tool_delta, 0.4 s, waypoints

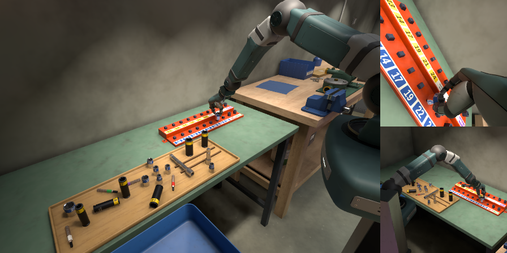R 136 490 1014, 19 96 19, -70 0 71, 14, tips 16 26 124, 15 66 125, 6 45 63. Base. Camera 554, -1 49 87, 100 3 0

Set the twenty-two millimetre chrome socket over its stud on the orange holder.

R503499507500499498486t500510498i501490498m500500501 B500500500
